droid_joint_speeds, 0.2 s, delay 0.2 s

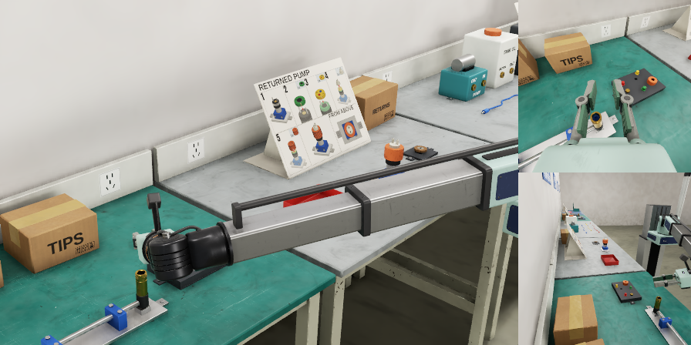R joints 23 85 248 248 -70 -89 -87, 837 -572 175, -38 -86 -33, -92 40 2, 28. Torso joints 638. Base. Camera 1618 536 949, -64 -64 -42, -71 70 2

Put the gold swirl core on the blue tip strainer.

[0.17, 0.11, -0.009, -0.009, 0.67, -0.08, -0.05, 0.71, 0.000, 0.000, 0.000, 0.00]
